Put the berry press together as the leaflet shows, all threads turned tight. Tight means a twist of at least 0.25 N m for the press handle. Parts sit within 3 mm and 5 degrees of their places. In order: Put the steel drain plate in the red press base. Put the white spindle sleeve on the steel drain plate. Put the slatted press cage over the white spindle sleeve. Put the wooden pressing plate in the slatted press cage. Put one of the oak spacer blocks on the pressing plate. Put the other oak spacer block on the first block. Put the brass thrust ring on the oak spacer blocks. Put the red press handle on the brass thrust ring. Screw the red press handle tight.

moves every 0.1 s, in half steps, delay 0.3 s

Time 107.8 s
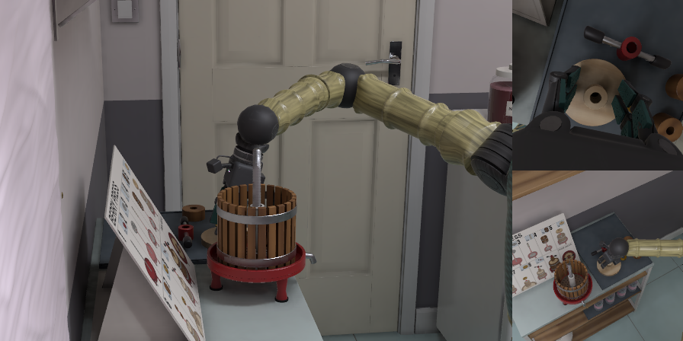C516 R485658686470595494482500598058e559602796

R502498500500500500490
R502500498500500500490
hold
hold
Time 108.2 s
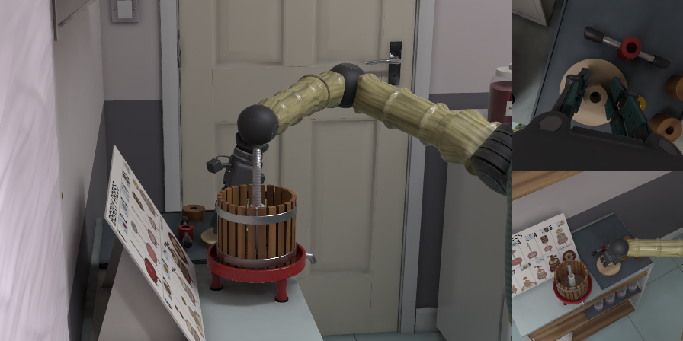C516 R485658686470595495482500598037e559602796

hold
hold
R500476500
R500450498
R502424488500496500500
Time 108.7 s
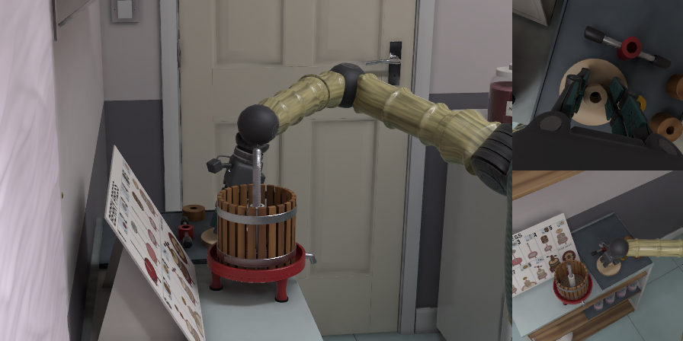C516 R485658686470595494482500598037e559602796

R506410478500490500500e494472488
R510402472500490500500e490466482
R511400468500492500500
R511398464500494500500
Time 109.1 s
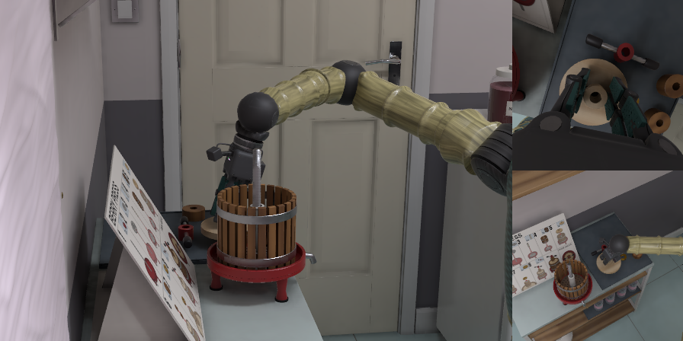C516 R485646685470595493480500598037e559598794

R511400462502494500500
R511400462500492502500
R511400464500492500500
R511402464500492500500
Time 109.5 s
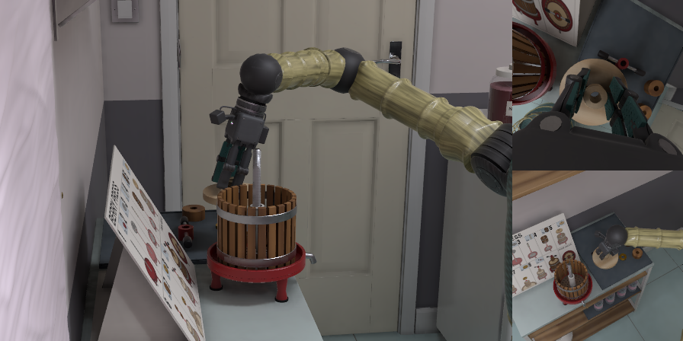C516 R487625678471595492474500596037e556587789

R511402462500492500500
R513404456500492500500
R515412450500492500500e489446456
R519432442500492500500
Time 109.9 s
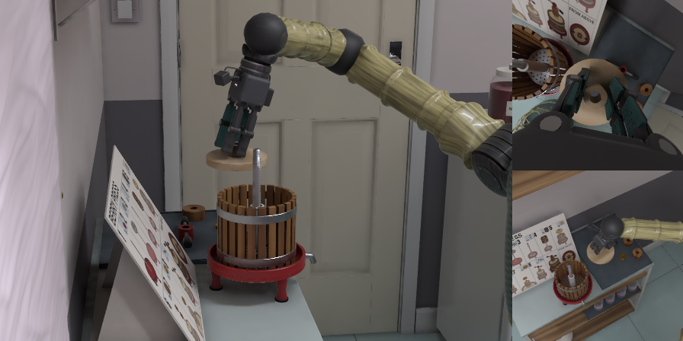C516 R490603670471595490468500595037e555574781

R519454438500492500500
R515476450500492502500
R511492466
R506500484498498500500
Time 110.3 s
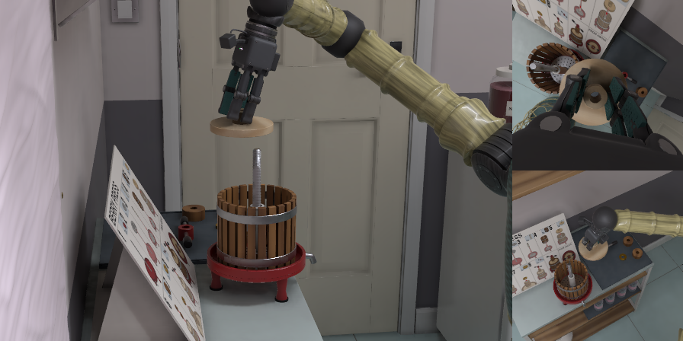C516 R493587659472595489462500593037e553563772

R502500494
R502500498
hold
hold
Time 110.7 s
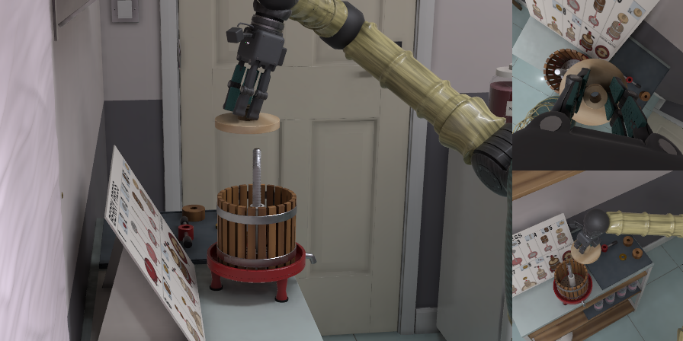C516 R495585652472595487459500591037e552561769

hold
R506498480
R509498458
R515500438
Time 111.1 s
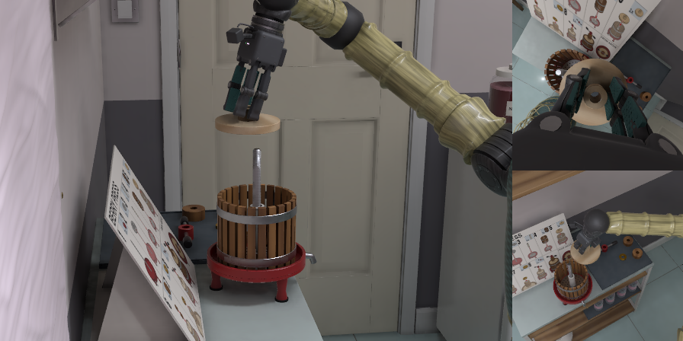C516 R495585652472595487459500591037e552561769

R519500428
R517504432
R513506444
R509510462
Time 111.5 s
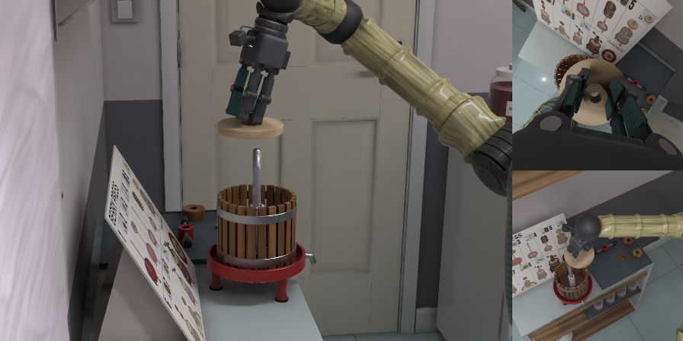C516 R498585640472595488459500591037e549555760

R506514480
R504518492
R502520498
R502522500
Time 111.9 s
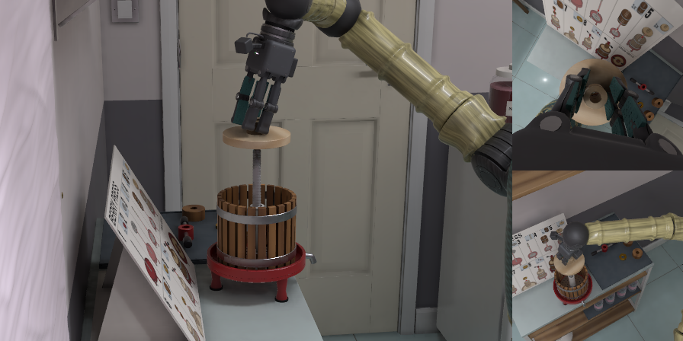C516 R500588632472595488459500591037e547551754

R502526500e490516504
R500542500
R500560500
R502574498
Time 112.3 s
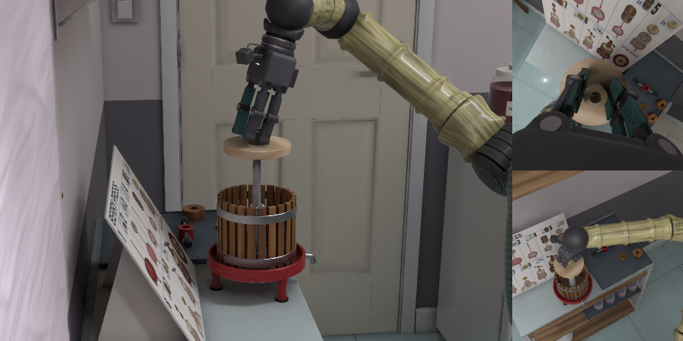C516 R500593631471595488459500591037e546553754

R504582498
R502574500
R502556500
R502536500
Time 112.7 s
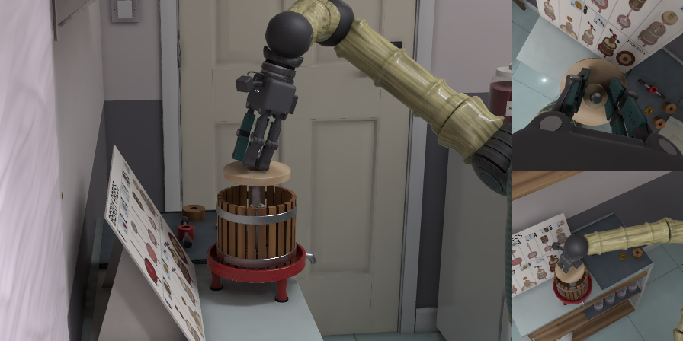C516 R500609631471595488459500591037e543558756

R502522498
R502510498
hold
hold
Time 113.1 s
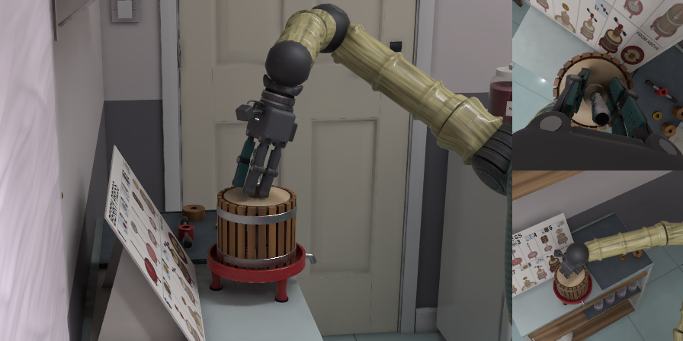C516 R500618631471595487460500591037e542561756

R502500500500498500525
hold
hold
hold
